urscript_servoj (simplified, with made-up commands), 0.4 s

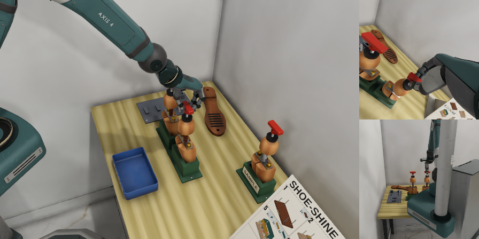R joints 42 25 117 1 -3, 470 -350 1056, -2 -3 -100, 78 -63 1, 14, tips 20 32 123, 20 61 124, 4 62 124. Torso joints 743. Base. Camera -187 -633 1687, 65 31 -69, 46 -89 4
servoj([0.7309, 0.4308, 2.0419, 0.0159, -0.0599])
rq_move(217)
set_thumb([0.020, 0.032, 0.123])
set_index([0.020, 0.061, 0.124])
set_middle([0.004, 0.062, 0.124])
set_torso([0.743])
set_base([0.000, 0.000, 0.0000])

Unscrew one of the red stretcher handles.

servoj([0.7064, 0.4288, 2.0650, -0.0384, -0.3880])
rq_move(255)
set_thumb([0.014, 0.055, 0.114])
set_index([0.020, 0.046, 0.119])
set_middle([0.004, 0.057, 0.122])
set_base([0.000, 0.000, 0.0001])
